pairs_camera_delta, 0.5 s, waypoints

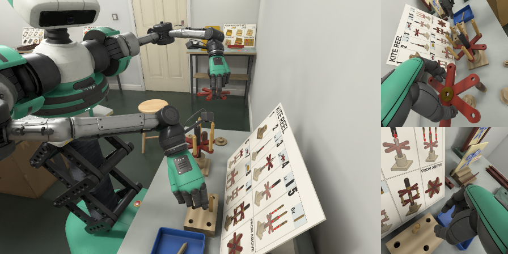R 27 181 525, 24 79 56, 28 49 -82, 14, tips 15 26 124, 15 68 125, 7 43 74, -10 40 66, -22 39 60. L 94 -138 830, 2 85 52, -10 -52 85, 55, tips 15 -11 125, 23 -81 126, 7 -82 126, -10 -43 56, -22 -41 51. Base. Camera 549, -3 -85 -52

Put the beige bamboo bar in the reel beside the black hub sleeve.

R: position x=+21 y=-9 z=+26 rotation rx=+0.7 ry=+1.1 rz=-0.1 grip=+1 thumb thumb_x=+0 thumb_y=+0 thumb_z=+0 index index_x=+0 index_y=+0 index_z=+0 middle middle_x=+0 middle_y=+0 middle_z=+0 ring ring_x=+0 ring_y=+1 ring_z=-1 little little_x=+0 little_y=+0 little_z=+0 | L: position x=+1 y=+0 z=+1 grip=-15 thumb thumb_x=+1 thumb_y=-16 thumb_z=-2 index index_x=+1 index_y=+8 index_z=+0 middle middle_x=-1 middle_y=+9 middle_z=-2 ring ring_x=+0 ring_y=+0 ring_z=+0 little little_x=+1 little_y=+1 little_z=+1 | base forward=+0 left=+0 turn_left=+0.0
